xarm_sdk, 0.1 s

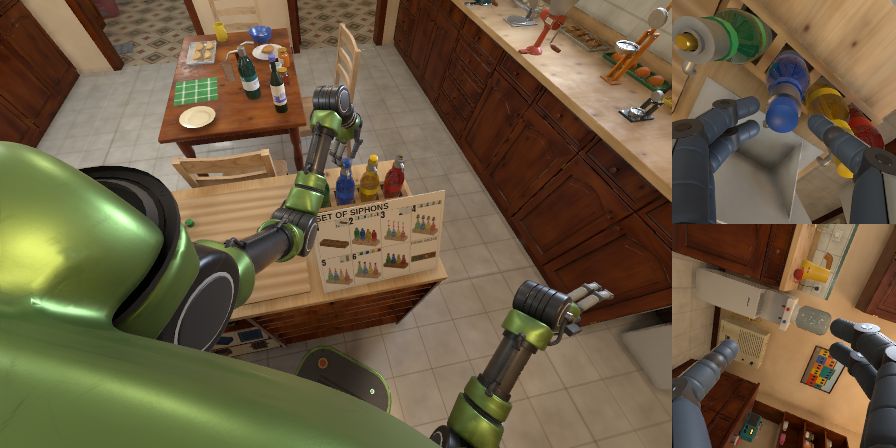R 513 -438 249, 64 -73 -24, 42 7 91, 80, tips 0 -49 145, 12 47 146, -12 48 146. L 688 288 265, -7 -1 -100, 94 -33 -6, 42, tips 0 30 145, 12 -29 147, -12 -29 147. Base. Camera 96 31 885, 47 24 -85, 45 -89 0
right.set_servo_cartesian([513.0, -437.8, 248.8, 104.7, 20.6, 46.5])
right.set_gripper_position(539)
right.move_thumb(0.0, -49.4, 145.3)
right.move_index(11.5, 47.4, 146.1)
right.move_middle(-11.5, 48.0, 146.5)
left.set_servo_cartesian([688.2, 288.0, 265.3, -176.5, 2.0, 70.6])
left.set_gripper_position(282)
left.move_thumb(0.0, 29.9, 145.4)
left.move_index(11.5, -29.2, 147.0)
left.move_middle(-11.5, -28.9, 146.7)
base.move(0.0, 0.0, 0.0)

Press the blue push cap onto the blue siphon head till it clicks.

right.set_servo_cartesian([512.7, -438.2, 248.7, 104.8, 20.5, 46.5])
right.set_gripper_position(542)
right.move_thumb(0.0, -50.0, 145.3)
right.move_index(11.5, 47.8, 146.1)
right.move_middle(-11.5, 48.7, 146.3)
left.set_servo_cartesian([688.8, 286.2, 275.6, -178.3, -0.1, 70.3])
left.set_gripper_position(281)
left.move_thumb(0.0, 30.1, 145.5)
left.move_index(11.5, -29.1, 147.1)
left.move_middle(-11.5, -29.0, 146.7)
base.move(0.0, -0.1, 0.0)
